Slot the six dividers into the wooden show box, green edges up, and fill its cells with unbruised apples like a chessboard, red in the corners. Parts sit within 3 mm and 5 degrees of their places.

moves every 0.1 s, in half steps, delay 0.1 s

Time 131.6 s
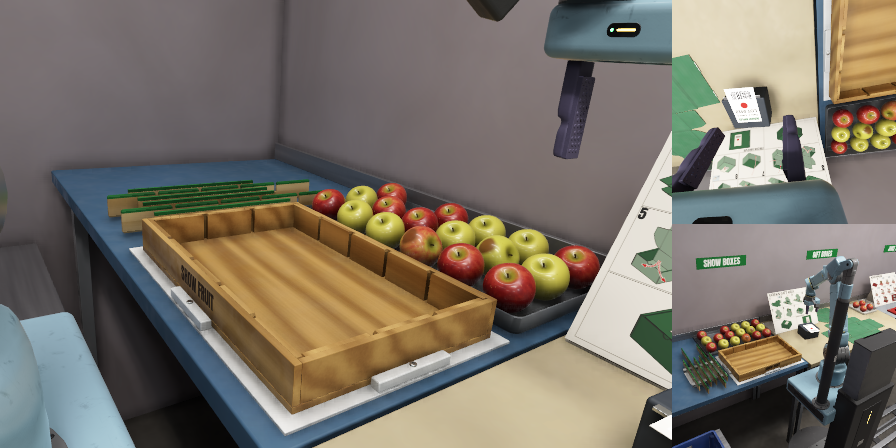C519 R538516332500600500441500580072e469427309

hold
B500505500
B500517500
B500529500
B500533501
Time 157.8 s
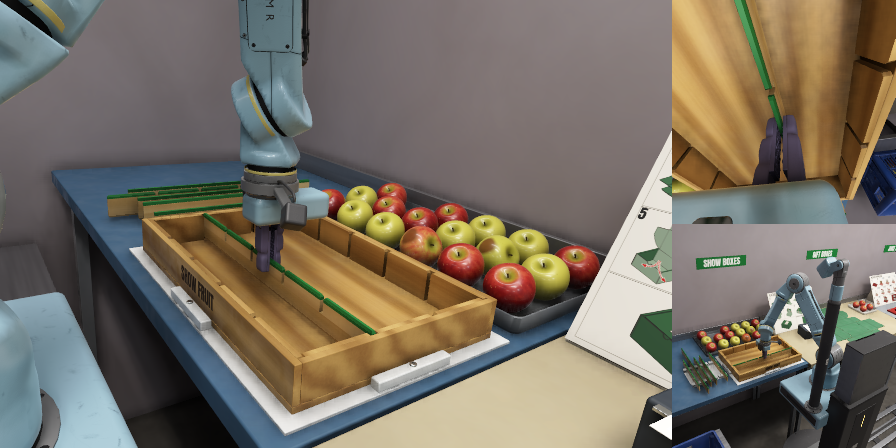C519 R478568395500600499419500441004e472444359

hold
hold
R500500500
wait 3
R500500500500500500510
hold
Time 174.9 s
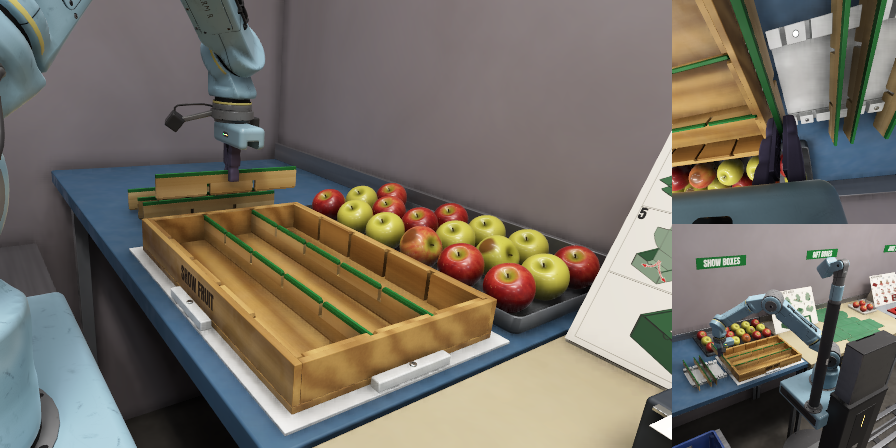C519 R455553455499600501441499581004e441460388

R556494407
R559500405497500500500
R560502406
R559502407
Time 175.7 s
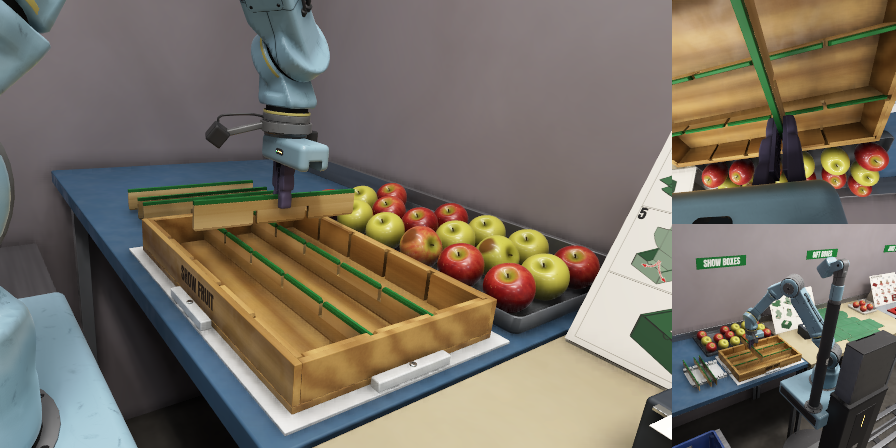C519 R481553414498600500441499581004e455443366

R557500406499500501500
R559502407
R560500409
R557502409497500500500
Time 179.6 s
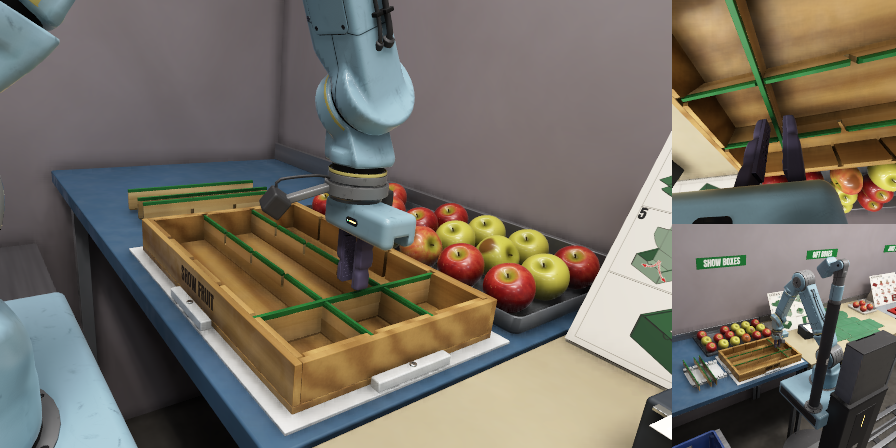C519 R503561380500600501441500581016e473441352

R449482580
R441500593
R440502591
R441502590
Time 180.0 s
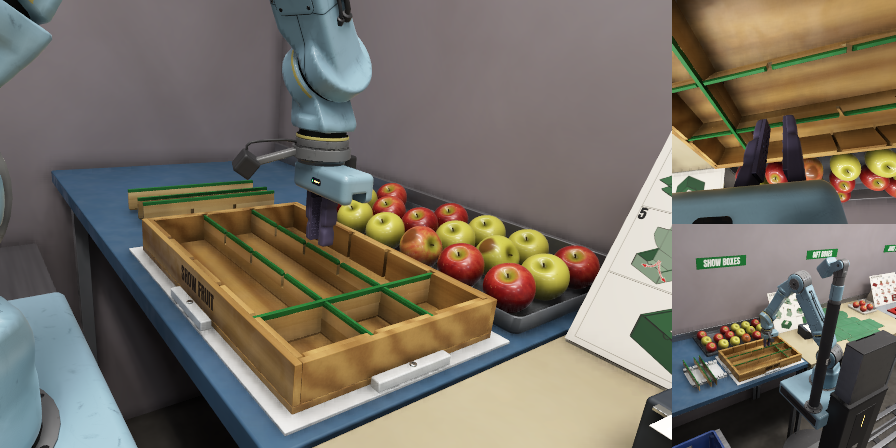C519 R491556398500600500441500581016e463439357

R443500591
R441500593
R440500594
R441502593
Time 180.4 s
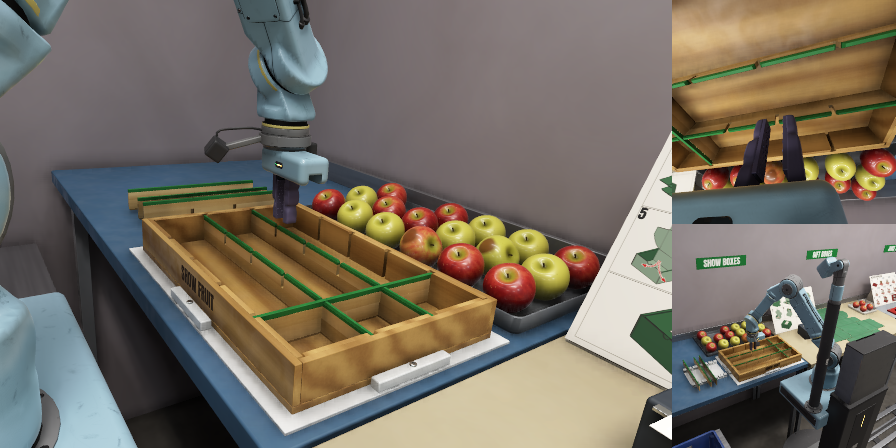C519 R478556418500600500441500581016e455444368

R441502590
R440500591
R441500593
R443502591
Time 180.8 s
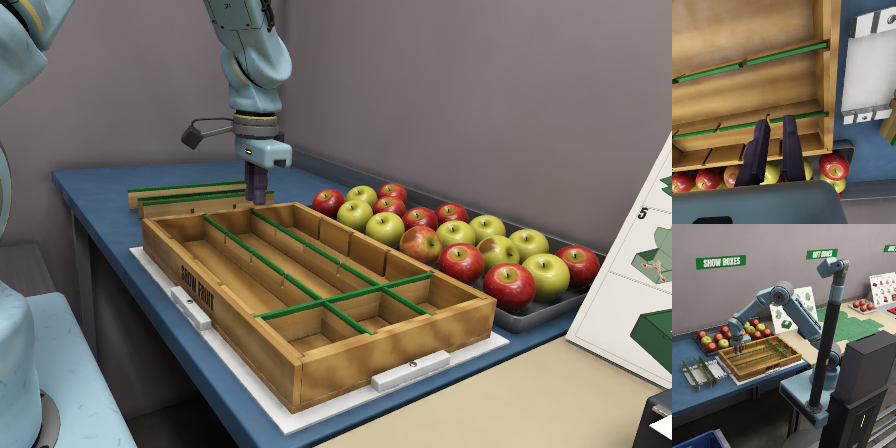C519 R465556438500600500441500581016e448450378

R441504593
R441508590
R443514588
R446520586
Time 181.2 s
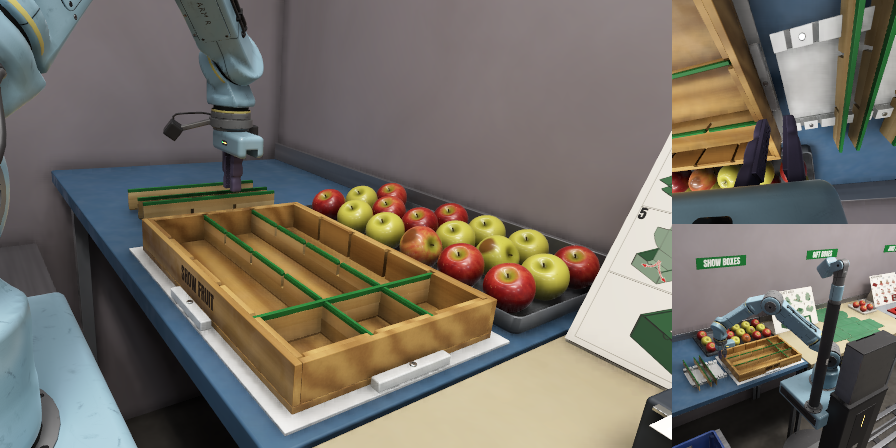C519 R454557455500600500441500581016e441461389

R449524580
R461522561
R475516537
R489508518
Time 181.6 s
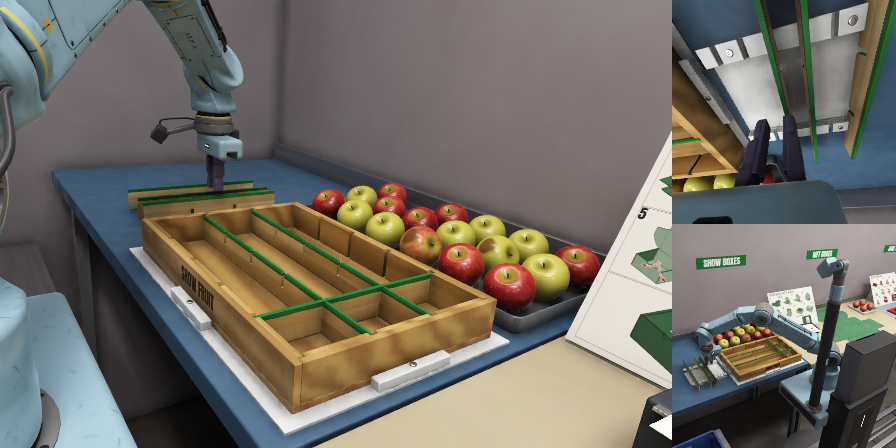C519 R443562472500600500441500581016e435475399

hold
hold
hold
hold
R500508500
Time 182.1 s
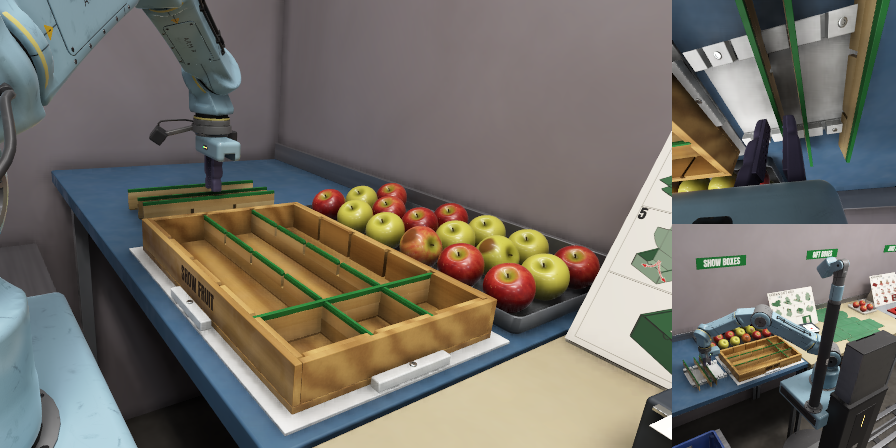C519 R442563474500600501441500581016e434478400

R500518500
R501528499
R503530497
R503526494
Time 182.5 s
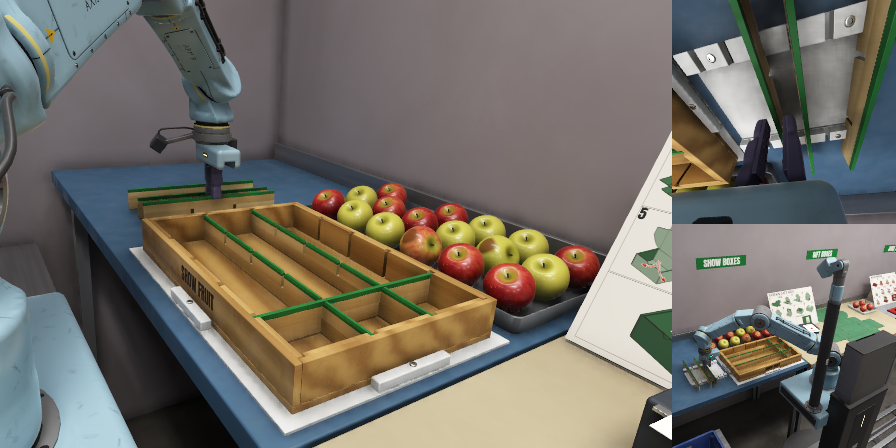C519 R442567474500600501441499581016e434479401

R505516493
R504506496
hold
R500500500
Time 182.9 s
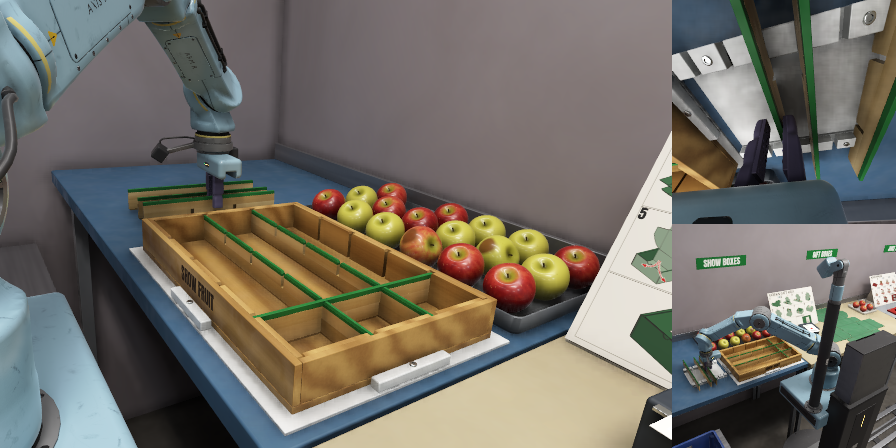C519 R442570473500600501441499581016e435480401

R500500500500500500484
hold
hold
hold
hold
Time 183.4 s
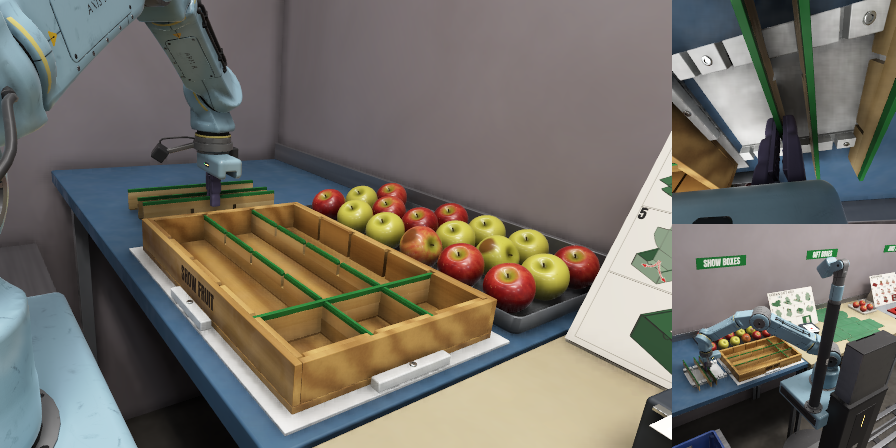C519 R442570473500600501441499581005e435480401

hold
hold
hold
R500486500
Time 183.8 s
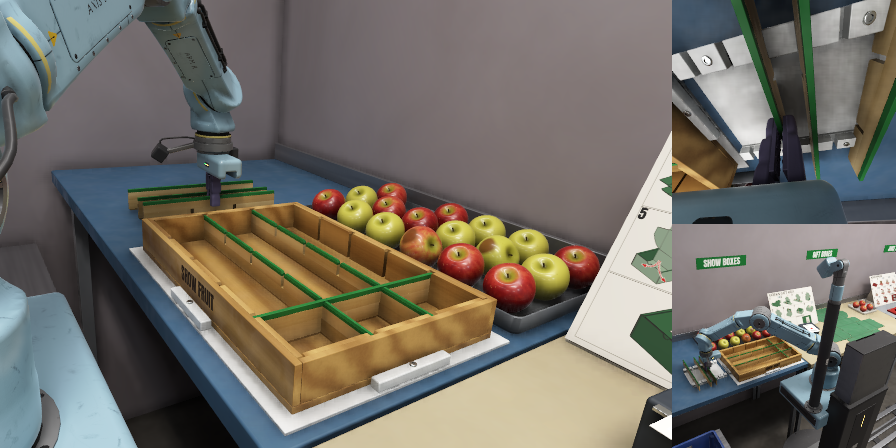C519 R442570473500600501441500581004e435480401

R500466500
R500434500
R505416493
R521430464
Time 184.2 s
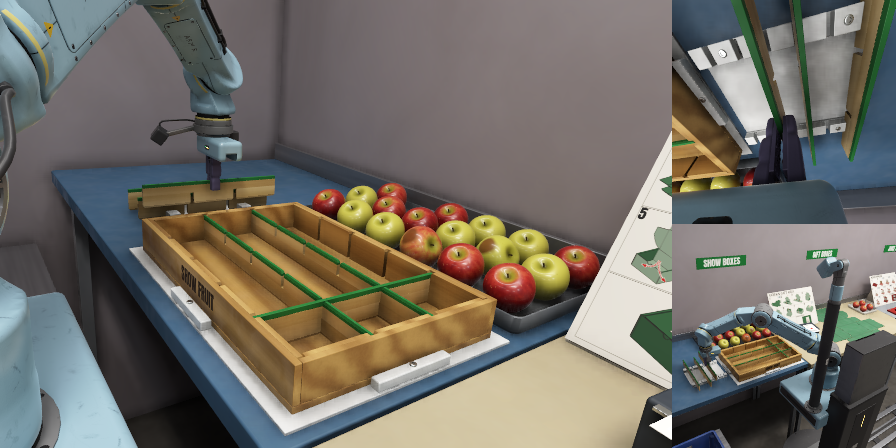C519 R443560473500600501441499581004e435476399

R539458436
R553480419499500501500
R554494412
R556500410499500501500
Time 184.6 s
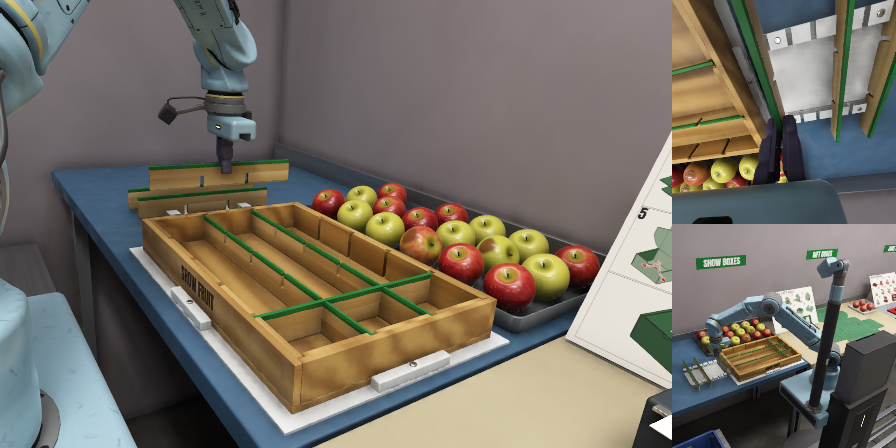C519 R452552459499600501441499581004e439462390

R556500410499500501500
R556500410
R556500410497500500500
R557500409
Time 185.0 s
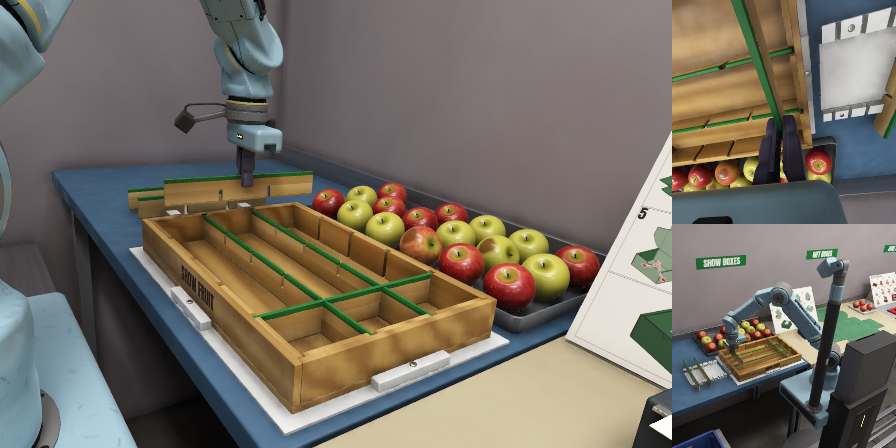C519 R464552439499600500441499581004e445451380

R557500409499500501500
R556500413
R556500413499500501500
R554500412
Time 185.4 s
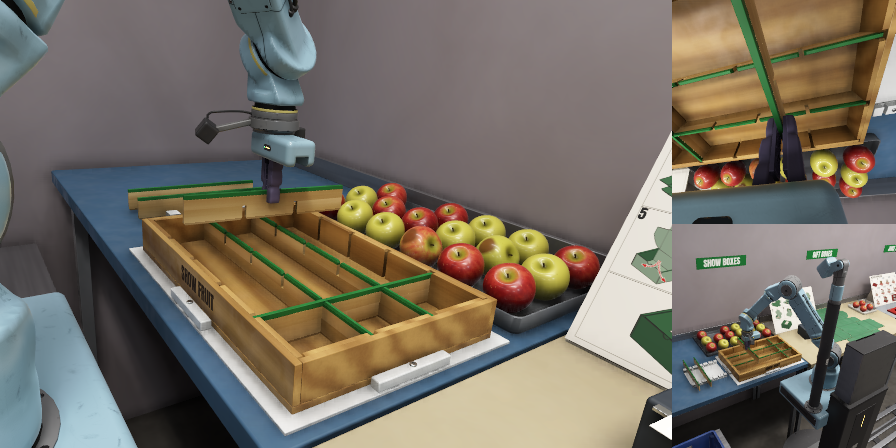C519 R475552422498600499441499581004e453444369

R556502410499500501500
R554504414
R550506421497500500500
R538510441
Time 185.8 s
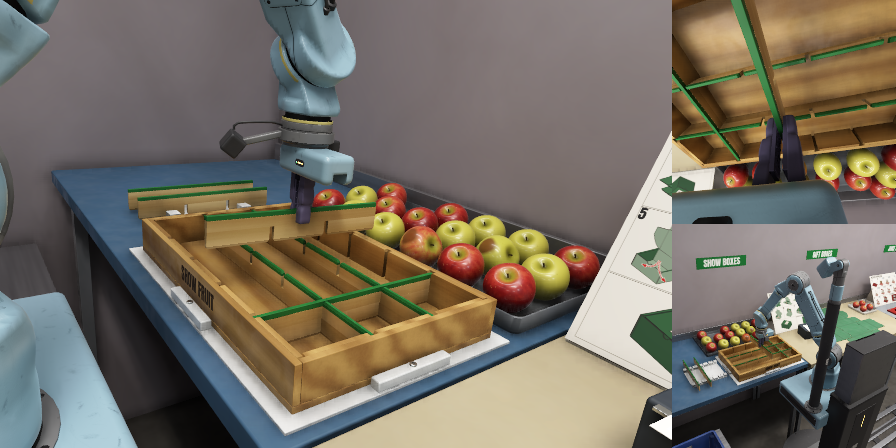C519 R488553400497600499441500581004e460439360

R520516468
R508514488
hold
hold
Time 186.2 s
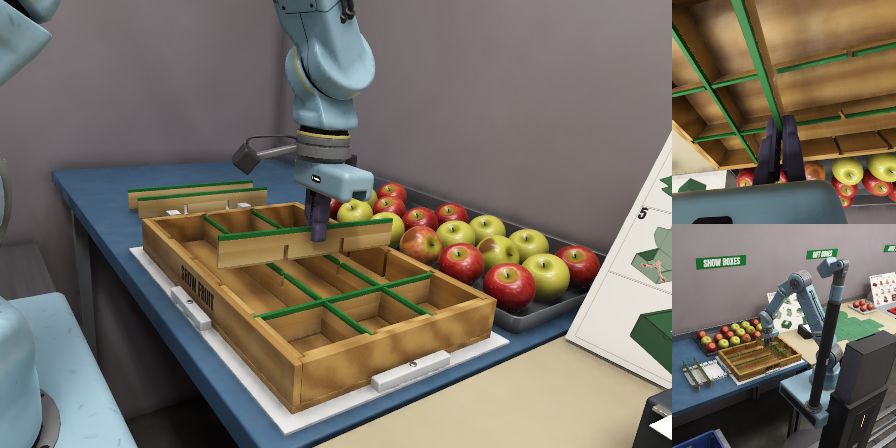C519 R492556394497600498441500581004e463439357

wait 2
R500504500
R501508499
R503512500
R501512501
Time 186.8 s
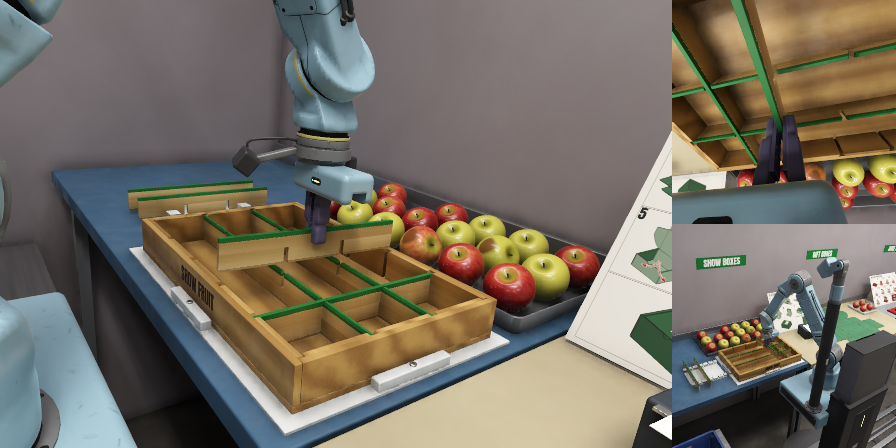C519 R493557394498600498441501581004e464440357

R501510501
R501508501
R501510501501500499500
R500514500503500497500
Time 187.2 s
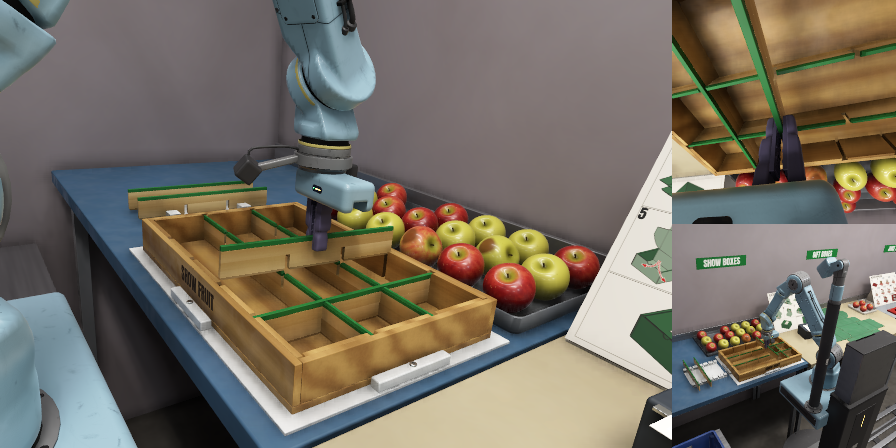C519 R493559394498600498441500581004e465441359

R499522499503500497500
R499530499503500497500
R499530499
R500528500
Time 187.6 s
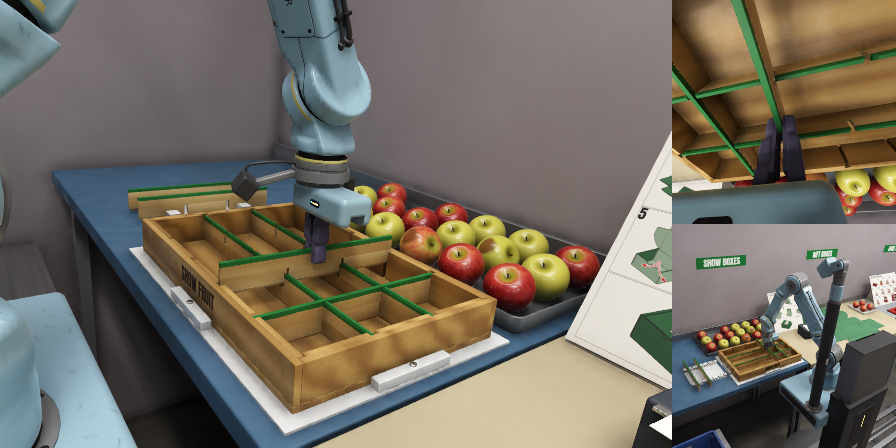C519 R493564394500600500441500581004e466443361

R500524500
R500520500
hold
hold
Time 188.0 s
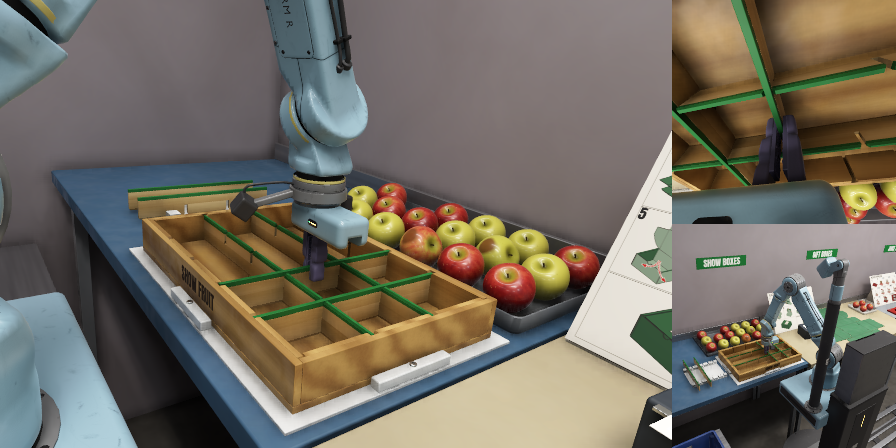C519 R493569394500600500441500581004e469446364

R500502500500500500510
hold
hold
hold
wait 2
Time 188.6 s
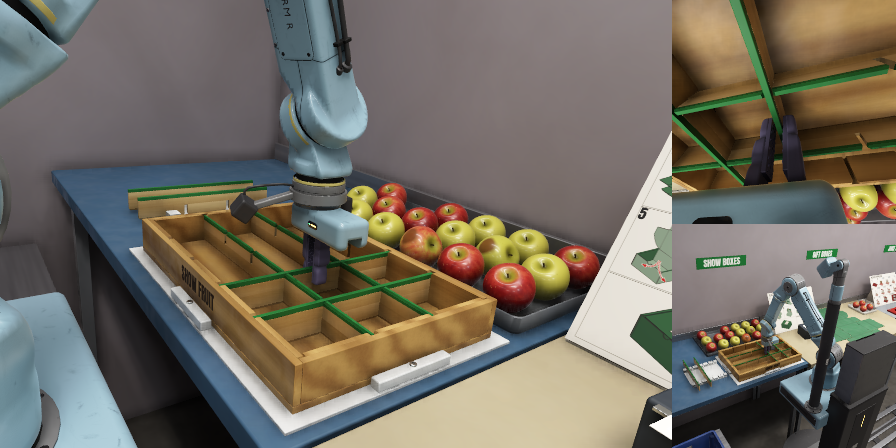C519 R493569394500600500441500581010e469446364

hold
hold
R497484503
R494466508
R486444521
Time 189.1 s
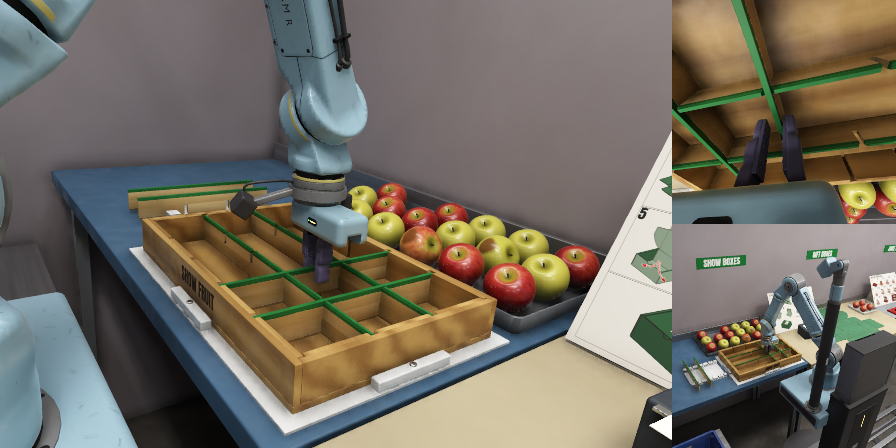C519 R493568394500600500441500581016e468445364

R477436535
R462452559
R449484580
R443500594
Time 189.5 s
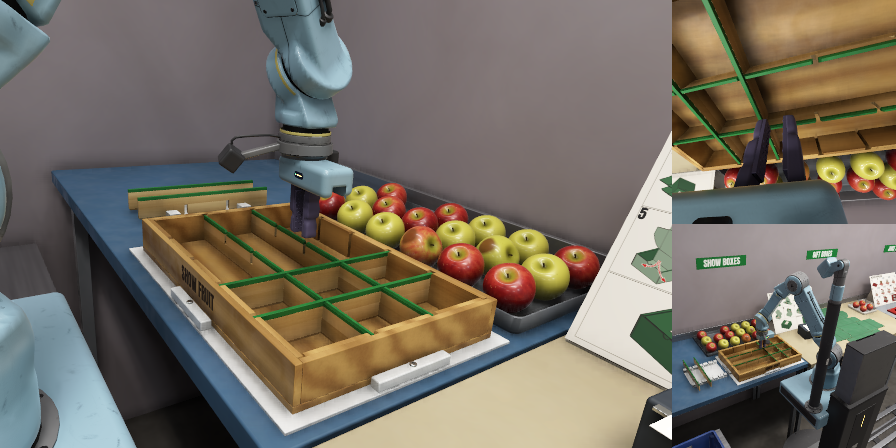C519 R486556404500600500441500581016e460440361

R443502591
R443502591
R443502591e457528548
R441500590e457532548
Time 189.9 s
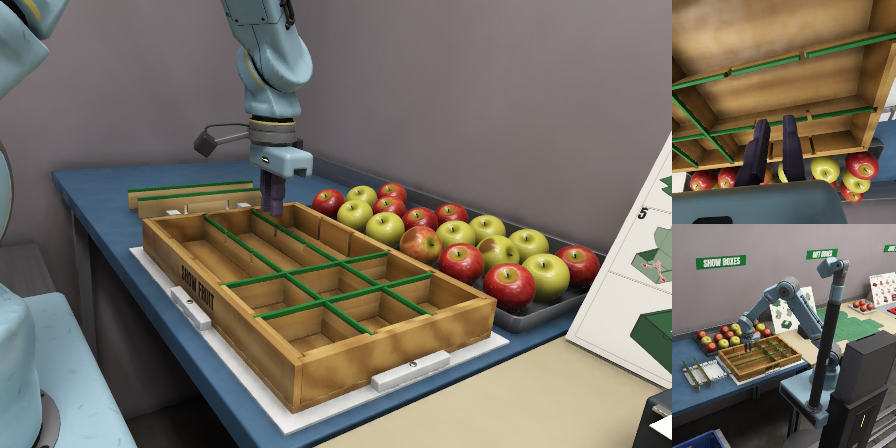C519 R473557424500600500441500581016e452445371

R441500590e463534545
R444502590e469538546
R443502591
R441502593
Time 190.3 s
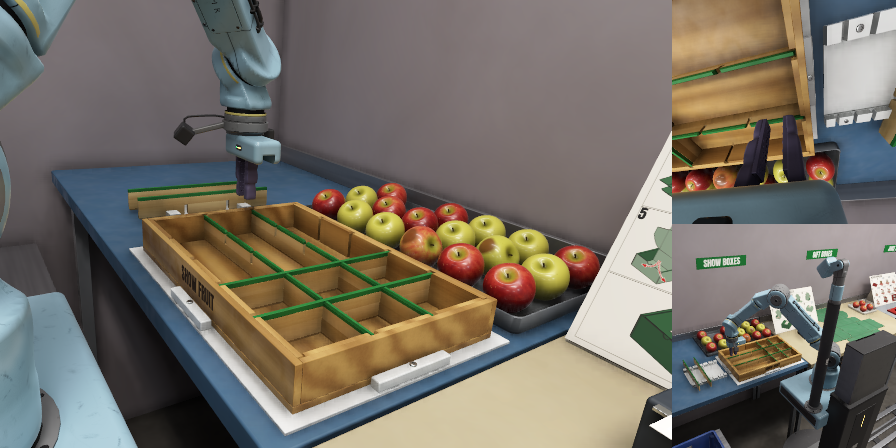C519 R460556444500600500441500581016e444453382

R444504590
R443508591
R443514588
R444522587
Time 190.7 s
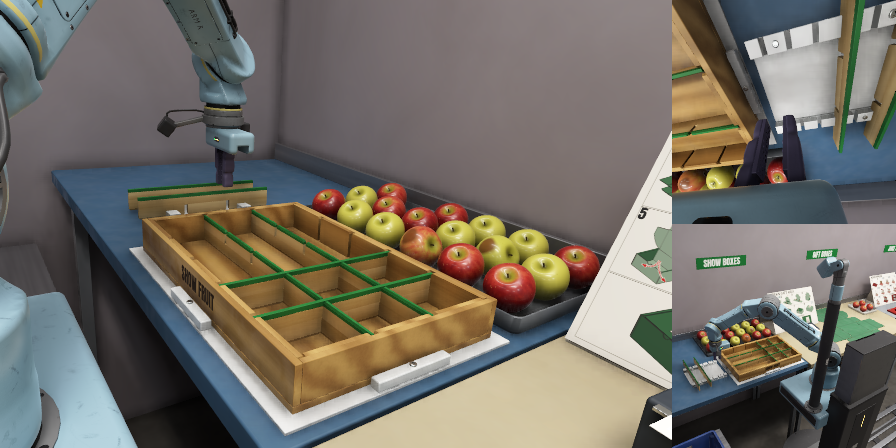C519 R448558464500600500441500581016e437465392

R449526580
R461522561
R476514539
R489508518503500500500
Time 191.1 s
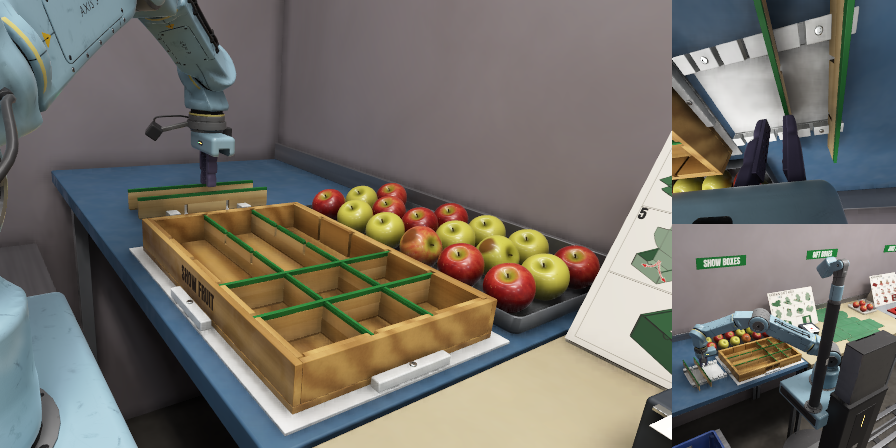C519 R438562479500600500441500581016e432482402

hold
R500500500
hold
hold
hold
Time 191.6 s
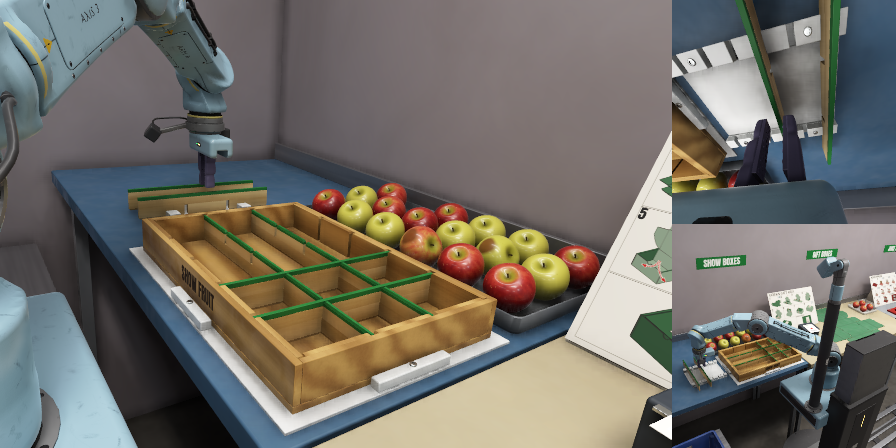C519 R437563480500600501441499581016e431485403

R500508500
R500518500
R501528499
R503530497
R504526496
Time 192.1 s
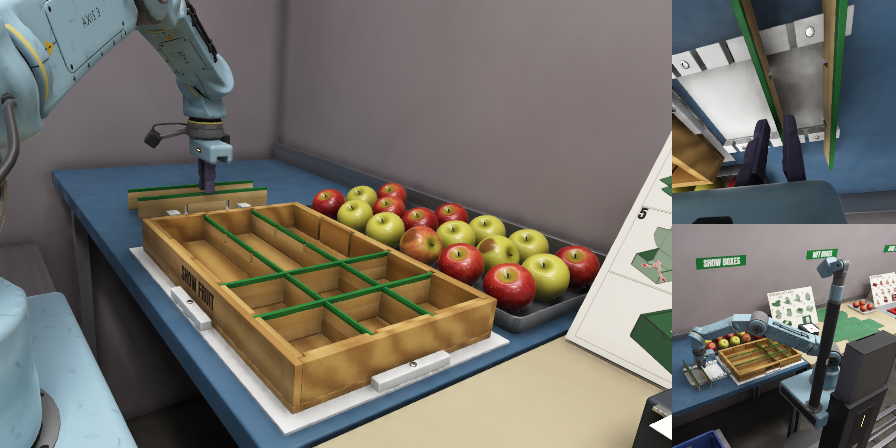C519 R437566480500600501441499581016e431486404

R504516496
R504508496
hold
hold
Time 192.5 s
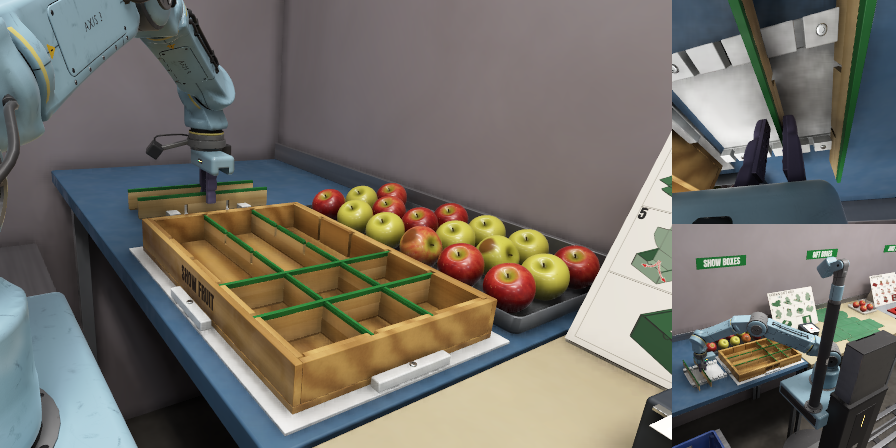C519 R438570479500600501441499581016e432487404

R500498500500500500484
R500500500
hold
hold
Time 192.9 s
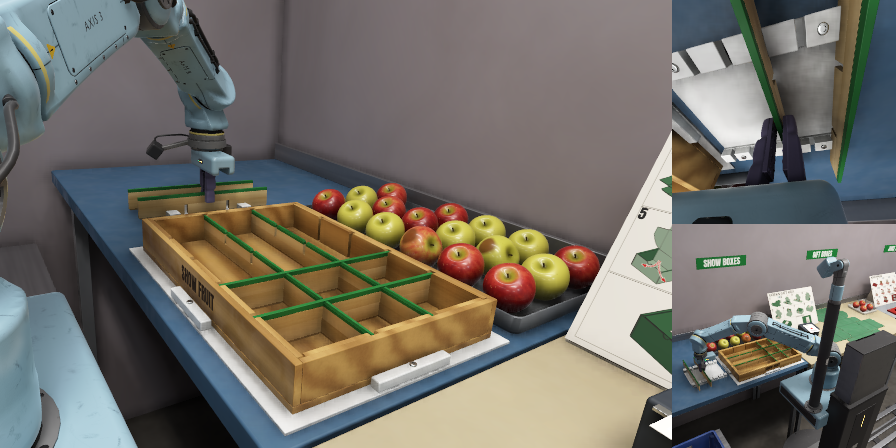C519 R438570479500600501441499581005e432487404

hold
hold
hold
hold
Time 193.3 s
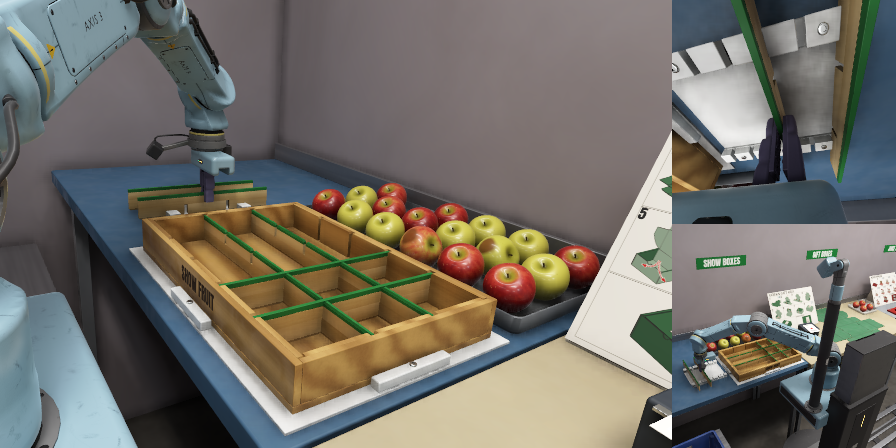C519 R438570479500600501441499581004e432487404

R499484501
R500464500
R501434499
R503416492
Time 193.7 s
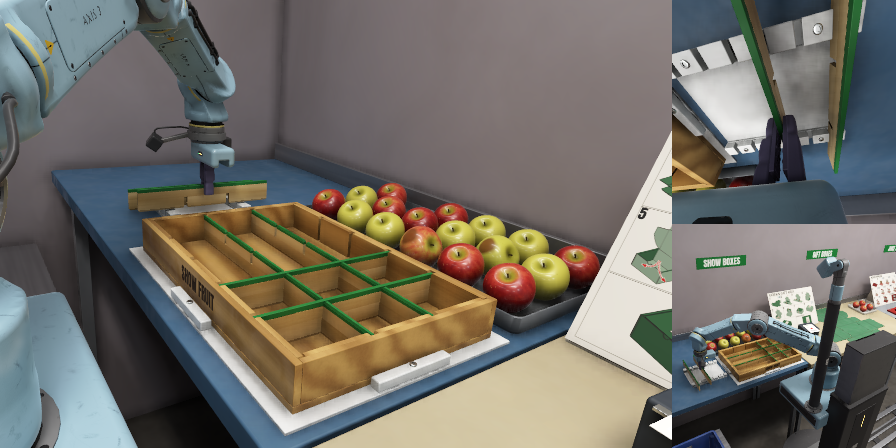C519 R438565479500600501441499581004e432485404

R520430463
R538456432499500501500
R550480416
R553496410
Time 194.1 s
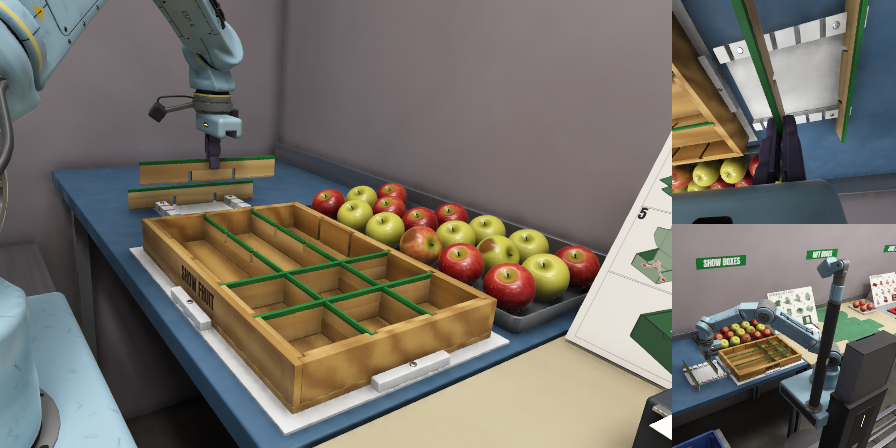C519 R444552469499600501441499581004e434471396

R553502407497500500500
R555500406496500501500
R555500406
R553502407499500501500
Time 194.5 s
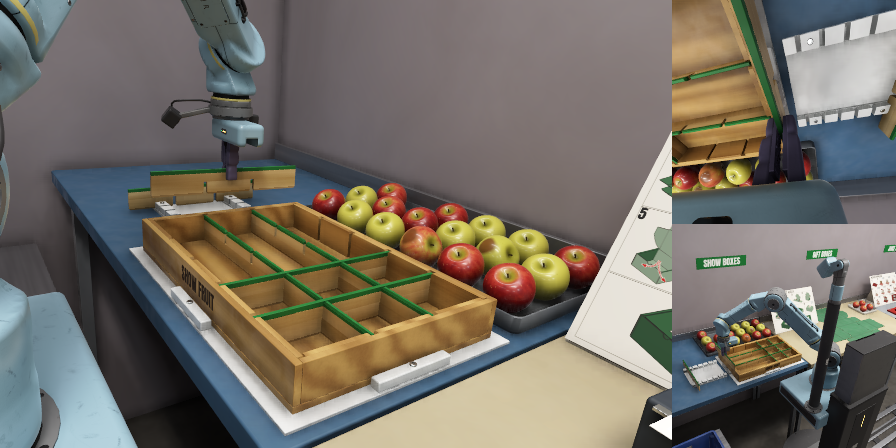C519 R455552449498600499441500581004e440456385

R550504410499500501500
R547506415499500501500
R535512440499500501500
R520518465
